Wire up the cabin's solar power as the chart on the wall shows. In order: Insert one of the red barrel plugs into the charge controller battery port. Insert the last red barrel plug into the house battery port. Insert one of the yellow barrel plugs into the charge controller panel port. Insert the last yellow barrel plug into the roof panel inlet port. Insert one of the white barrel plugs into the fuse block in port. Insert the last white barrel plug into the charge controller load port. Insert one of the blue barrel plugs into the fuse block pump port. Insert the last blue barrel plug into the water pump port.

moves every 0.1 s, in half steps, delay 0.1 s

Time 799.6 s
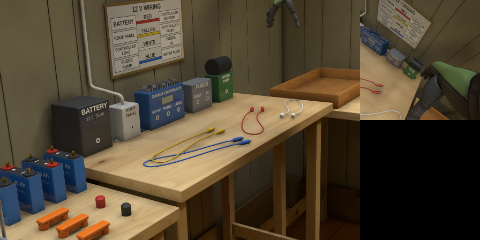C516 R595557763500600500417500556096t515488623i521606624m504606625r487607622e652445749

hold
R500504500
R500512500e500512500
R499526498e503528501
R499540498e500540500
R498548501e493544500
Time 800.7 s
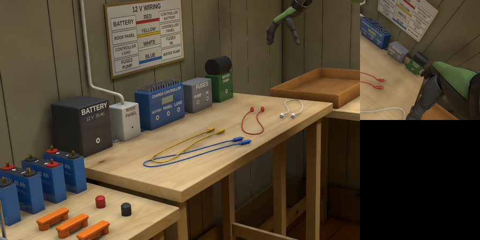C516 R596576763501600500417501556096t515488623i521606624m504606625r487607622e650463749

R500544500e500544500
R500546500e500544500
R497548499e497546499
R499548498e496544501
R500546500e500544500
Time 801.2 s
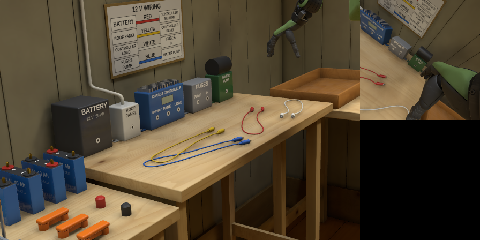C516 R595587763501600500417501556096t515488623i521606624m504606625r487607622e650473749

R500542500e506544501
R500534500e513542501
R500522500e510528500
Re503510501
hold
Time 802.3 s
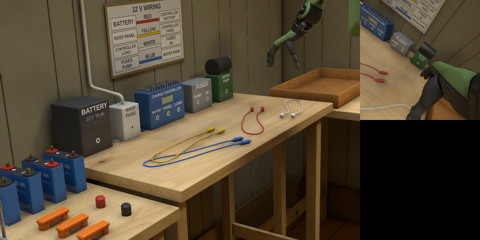C516 R595596763500600500417500556096t515488623i521606624m504604625r487606622e652484749

Ri495500500m502446462r502437467
Rm502461457r503452448
Ri498500500m502484471r502481459
Rr501497481
Rm500499494r500499493
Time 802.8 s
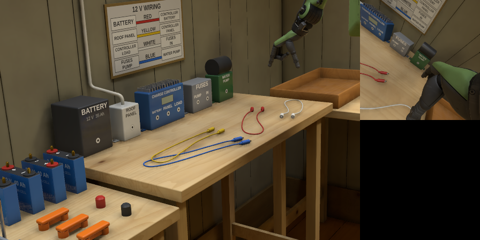C516 R595596763500600500417500556071t515488623i515605624m506544580r490540572e652484749

R499500498t500501500i500499500m500500495r500500495
R503498483500494500500t500509501i500491501
R508496458499488498500t500514501i500488501
R514490429501472497500t500514499i500485495
R519486401501452494500t500512493i500486489
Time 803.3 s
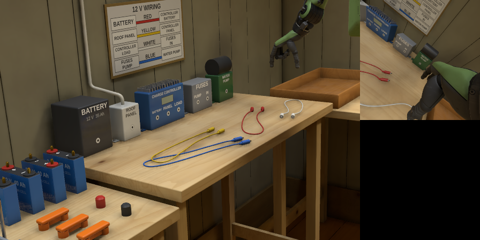C516 R596595757501600500414501550054t515499624i515594625m506543574r490540566e655483749

R522484385500434493500t500513485i500487484
R524486381502422492500t501510485i501490488
R521490390495418489500t501511489i501490494
R518490407483424483500t501511496i501490499
R522488412484434477500t501508499i501495500
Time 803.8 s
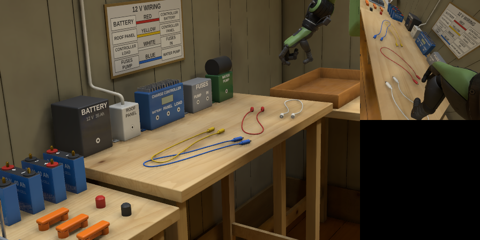C516 R603592728509600501401509487024t516519607i517572608m506543574r490540566e657479747

R531484405498444477500t500502500i500496500
R537484413506460484500i500498500
R532486434505480494500t500499500
R523490462500492500500t500503500
Rt500502499i500497499
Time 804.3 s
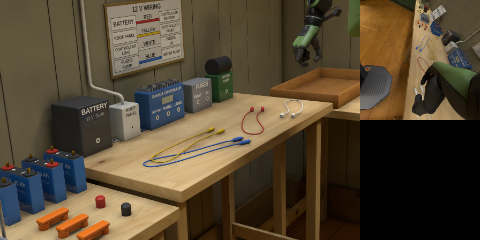C516 R611588707522597507415522453017t517523607i517567608m506543574r490540566e644470740

R503500501t501509497i502490496m500500498r500500497
Rt500503499i500497499m500501500r500500499
Rt500500501i499503501m500500501r500500501
B500500502
B500500507
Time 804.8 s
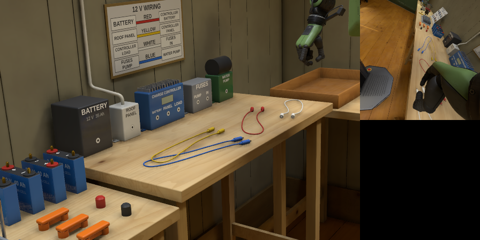C516 R612588707521598506415522452011t517528606i518565607m506543574r490540566e644470741

B500500514
B500500521
B500500528
B500500534
B500500540
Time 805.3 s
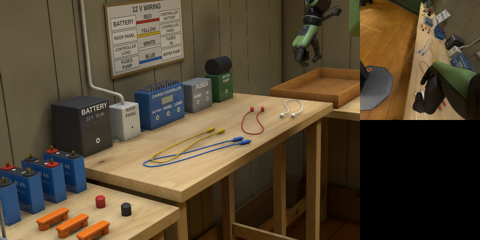C516 R606588704521598507419521446013t517527607i517566608m506543574r490540566e634470740

B500500546
B500500552
B500500558
B500500563
B500500567
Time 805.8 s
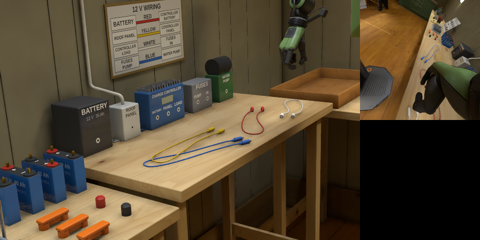C516 R592588694519598511430521432013t517527607i517566608m506543574r490540566e611470734

B500500570
B500500574
B500500578
B500500581
B500500583
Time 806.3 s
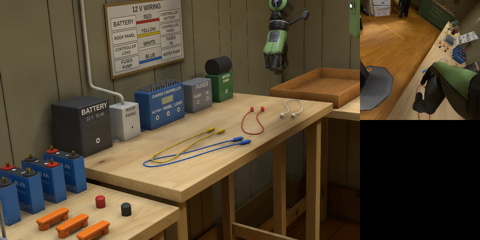C516 R575588675516598516452521415013t517527607i517566608m506543574r490540566e582470718

B500500584
B500500585
B500500586
B500500586
B500500585
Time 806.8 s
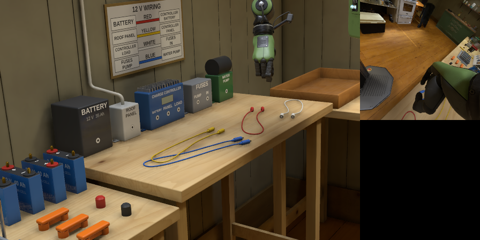C516 R563588648510598520481521404013t517527607i517566608m506543574r490540566e556470692

B500500584
B500500582
B500500580
B500500577
B500500573
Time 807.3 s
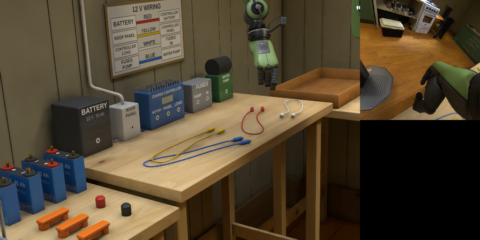C516 R560588620503597522511522403013t517527607i517566608m506543574r490540566e540470660

B500500569
B500500565
B500500560
B500500555
B500500550
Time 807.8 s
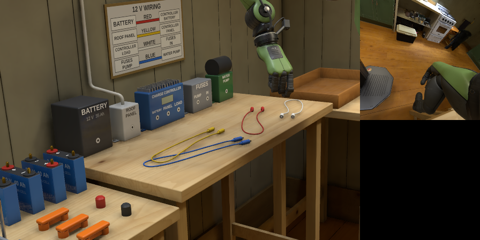C516 R564588598498597522534522408013t517527607i517566608m506543574r490540566e535470633

B500500544
B500500537
B500500531
B500500525
B500500518
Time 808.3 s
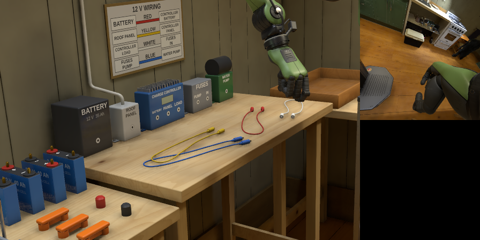C516 R569588586495597522547522414013t517527607i517566608m506543574r490540566e535470617

B500500511
hold
B506500501
B516500500
B529500500
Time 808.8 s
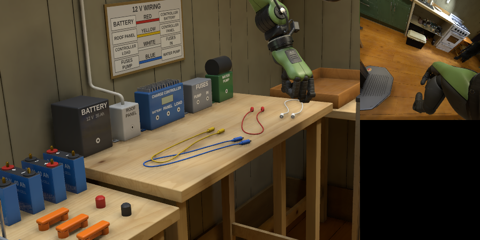C516 R569587583494598521550521416013t517527607i517566608m506543574r490540566e534470612

B540500500
B549500500
B556500501
B562500501
B565500501
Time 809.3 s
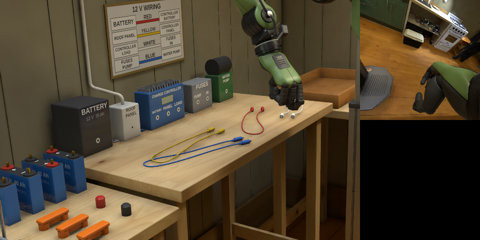C516 R556588561494598521550521416013t517527607i517566608m506543574r490540566e519470590

B566500501
B565500501
B563500501
B557500501
B549500501
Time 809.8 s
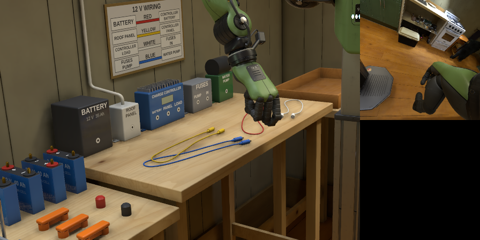C516 R537588531494597521550522416013t517527607i517566608m506543574r490540566e501470560

B540500500
B530500500
B518500500
hold
B501500495
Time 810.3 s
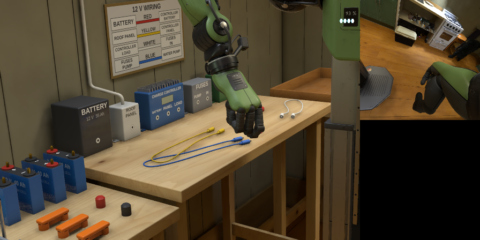C516 R527588517494597522550522416013t517527607i517566608m506543574r490540566e493470549

B499500487
R501500502 B500500476
R499502498 B500500467
B500500459
B500500452
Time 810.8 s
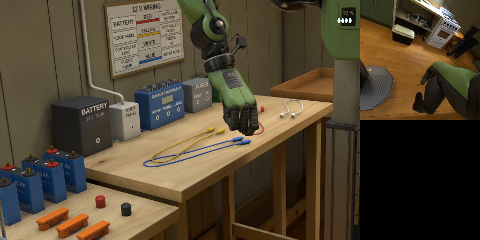C516 R525588524496597522543522413013t517527607i517566608m506543574r490540566e493471560

B500500445
B500500439
B500500433
R500502500501502501500 B500500428
B500500423
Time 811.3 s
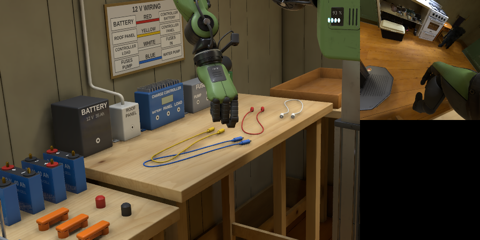C516 R519588544500597522523522405013t517527607i517566608m506543574r490540566e496471587

R503500500500500500500 B500500421
B500500418
B500500417
B500500417
B500500418
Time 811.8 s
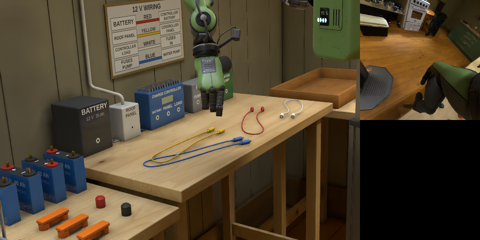C516 R519588571507597521493522403013t517527607i517566608m506543574r490540566e510471619

B500500420
B500500422
B500500426
B500500431
B500500437
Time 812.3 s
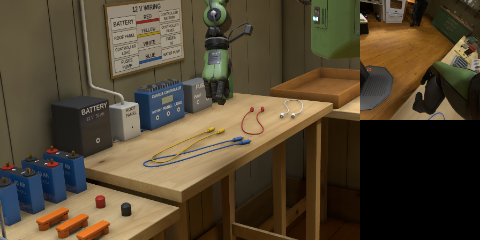C516 R526588597513597518465522409013t517527607i517566608m506543574r490540566e531471645

B500500443
B500500450
B500500458
B500500466
B500500475
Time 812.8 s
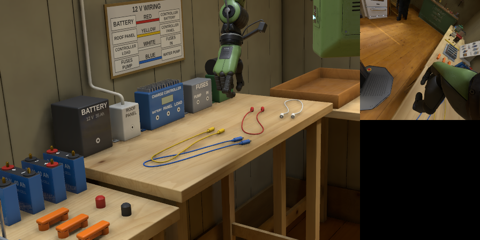C516 R535588612516597516448522417013t517527607i517566608m506543574r490540566e547471658

R498498500 B500500483
hold
hold
hold
R500500498
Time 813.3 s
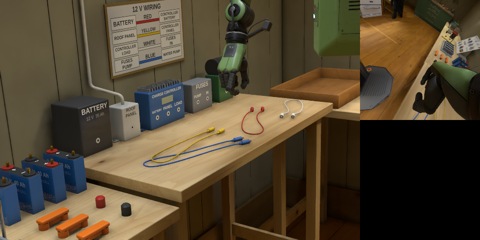C516 R537588615517597515445522419013t517527607i517566608m506543574r490540566e550470660

hold
hold
R500500500 E495498
E475491
E443480
E410468
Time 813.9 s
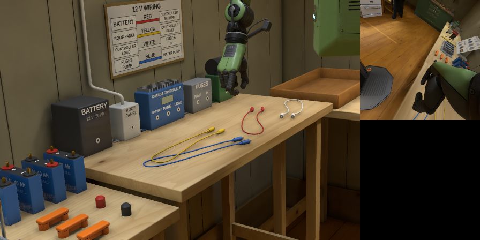C516 R537588615517597515445522419013t517527607i517566608m506543574r490540566e550470659

E386459
E379456
E390460
E417470
hold
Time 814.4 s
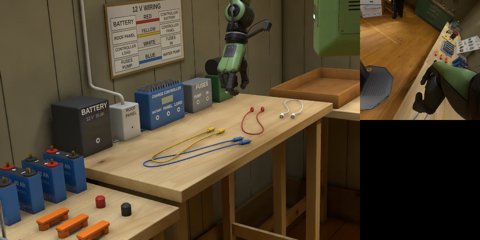C516 R537588615517597515445522419013t517527607i517566608m506543574r490540566e550470659

hold
hold
hold
hold
hold
hold
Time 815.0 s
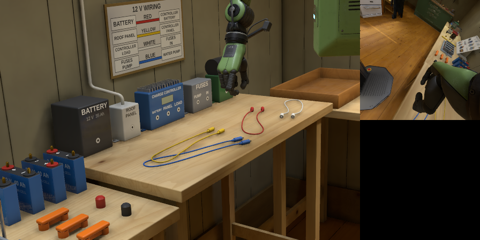C516 R537588615517597515445522419013t517527607i517566608m506543574r490540566e550470660

R498508506509498508500
R496516515517500517500
R491528526510510526500
R488534540500520531500
R492538561497534532500
